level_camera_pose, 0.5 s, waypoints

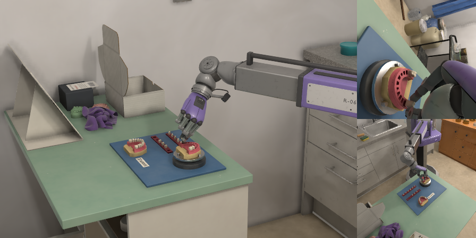R -1 728 1690, -54 84 3, 1 4 -100, 0, tips 15 39 123, 18 61 122, 6 37 88, -9 31 78, -19 32 71. Base. Camera 812, -1 37 93, 100 2 0
R500682673446584503501504400000t500500500i500500500m500500500r500500500l500500500 B500500500

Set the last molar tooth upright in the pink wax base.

R500683672t500508497i500495499m500499500l500500501
